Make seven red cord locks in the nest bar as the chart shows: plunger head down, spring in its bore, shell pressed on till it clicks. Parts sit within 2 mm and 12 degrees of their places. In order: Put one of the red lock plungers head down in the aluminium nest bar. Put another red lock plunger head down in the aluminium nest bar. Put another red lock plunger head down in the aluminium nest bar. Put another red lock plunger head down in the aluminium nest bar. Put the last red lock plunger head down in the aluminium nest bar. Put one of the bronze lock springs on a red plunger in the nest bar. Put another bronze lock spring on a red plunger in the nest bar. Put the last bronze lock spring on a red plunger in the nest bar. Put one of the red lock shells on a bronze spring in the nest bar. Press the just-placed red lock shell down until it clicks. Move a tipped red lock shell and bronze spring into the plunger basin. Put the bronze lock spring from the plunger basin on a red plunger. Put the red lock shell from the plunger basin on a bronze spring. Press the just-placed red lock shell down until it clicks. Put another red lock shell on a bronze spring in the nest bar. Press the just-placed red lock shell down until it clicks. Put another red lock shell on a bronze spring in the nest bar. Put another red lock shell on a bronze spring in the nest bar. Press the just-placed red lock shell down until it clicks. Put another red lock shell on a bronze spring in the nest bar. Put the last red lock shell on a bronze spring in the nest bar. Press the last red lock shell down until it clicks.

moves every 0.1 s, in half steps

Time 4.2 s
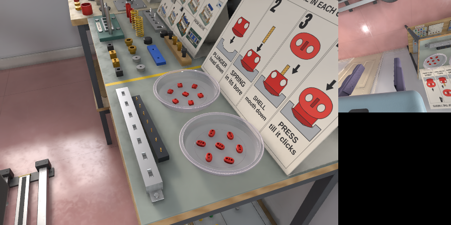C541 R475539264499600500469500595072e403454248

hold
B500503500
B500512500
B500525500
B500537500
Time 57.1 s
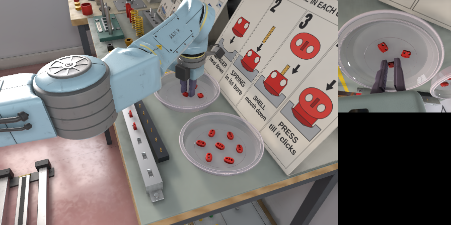C541 R514607398500600500575500434015e469554331

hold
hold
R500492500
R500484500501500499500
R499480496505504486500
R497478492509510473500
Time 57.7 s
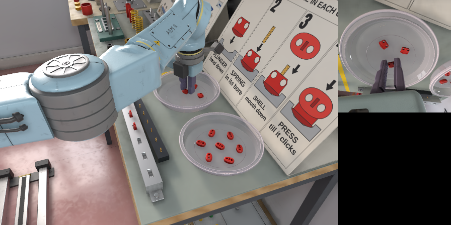C541 R513604398507600502573496432015e469552328

R493474485511512469500e510484426
R487476479514512469500
R484480471515510470500
R480480464515510470500
R477480461515510470500e500486428
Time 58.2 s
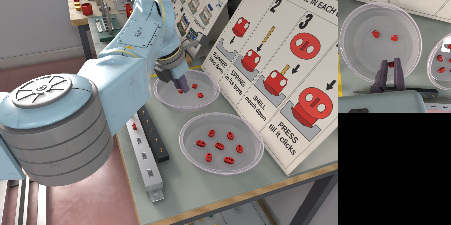C541 R509597390537592513563486423015e471547307

R472482457515510470500e497492428
R472484454516510471500e493492427
R472486451516510471500e492500428
R471488447516510469500
R469490445516510469500
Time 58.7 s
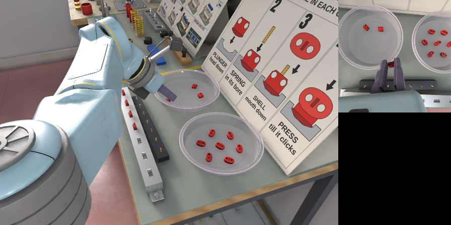C541 R501593377563575521550482415015e470546287

R468492444518508470500e486522434
R471492447519508471500
R471496447519508471500
R471498450518506470500
R472500451519506471500
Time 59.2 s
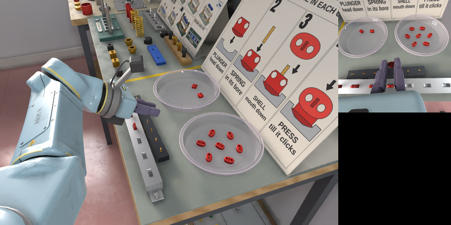C541 R493591363582550528540486409015e465554270

R475502454519506471500e477574449
R477504458521506470500e474582455
R480506464521504470500
R483508469521504470500
R488512475521504470500
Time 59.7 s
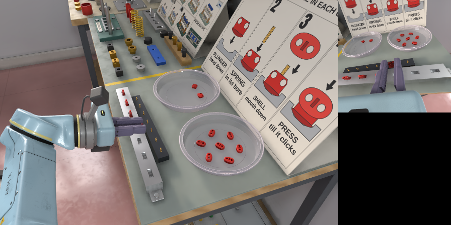C541 R487593352593520531533495406015e458573258

R491514483521502470500
R493514490519502474500
R497514494512500484500
R500510500504500493500
R501506501
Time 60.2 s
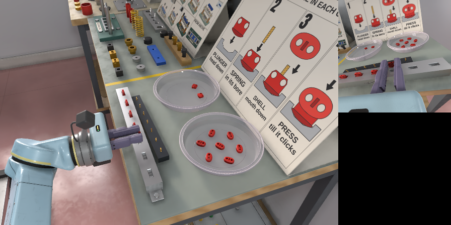C541 R486596351595502532532501405015e454583255

hold
hold
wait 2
R496506499
R493510499
R496512499
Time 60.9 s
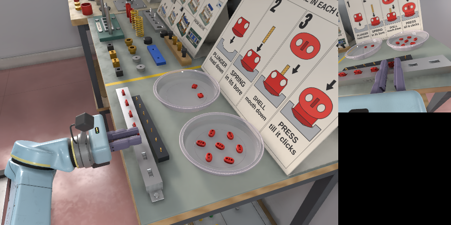C541 R485597350595502532532501405015e453585256

R500512500
R500508500
R500506500
hold
R500502500500500500510
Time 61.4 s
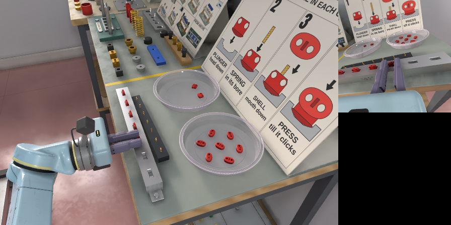C541 R485599350595502532532501405015e453586256

R500500500500500500505
hold
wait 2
R501500499
hold
R500500497
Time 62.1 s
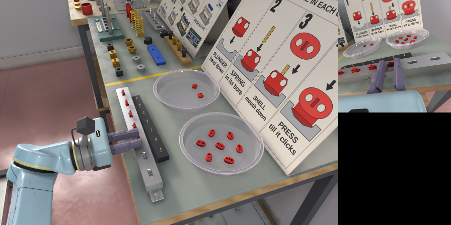C541 R485599350595502532532501405020e453586255

hold
R500500500
hold
R500498500
R500490500
R501480501500500503504e506484500
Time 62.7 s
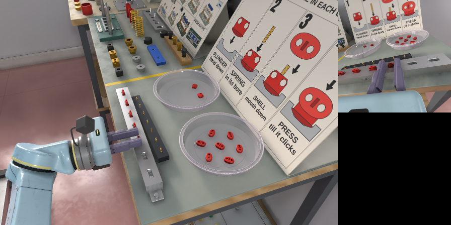C541 R485598350595502532532501405020e453585255

R504480504495500514500e510474504
R510486510491500527500e514470508
R517490520489500534500e522464518
R523490531488500536500
R530492538486500534500
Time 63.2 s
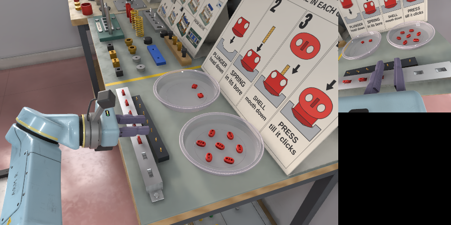C541 R489594355591530530532500405024e458576259

R535496545489500534500
R540498550489500534500
R543498556488498536500
R546498559488498536500
R549500559489500534500e524452567
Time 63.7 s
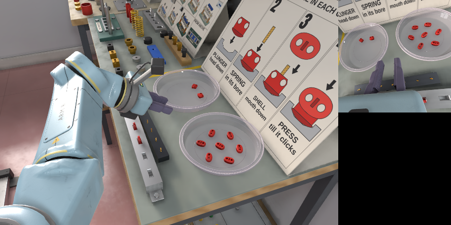C541 R502594370576560525532500405024e466560274

R548502560488500533500e522464569
R548504560488498533500
R546504559489498534500
R545504554489500534500e511482580
R543506553489500534500e508494583
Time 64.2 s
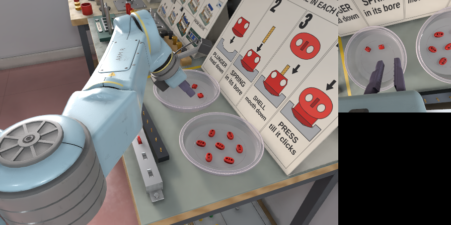C541 R514595386552583518533499406024e471552295

R539508549489498534500e504492585
R533508538488498533500e500494581
R527510532488500533500e497502583
R519508521489500534500
R512510514491500533500
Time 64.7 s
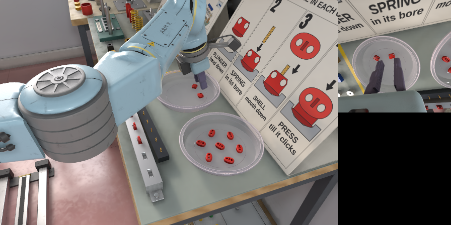C541 R522598395523597508534500406024e471551318

R504510507493500519500
R500508503497500506500
R501504499
hold
R500500500
hold
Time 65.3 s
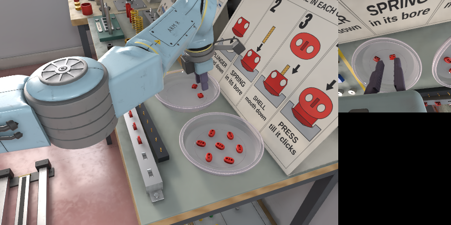C541 R522599395517598506534500406024e470551323

hold
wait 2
R503518500
R506534500
R504534499
R501524499
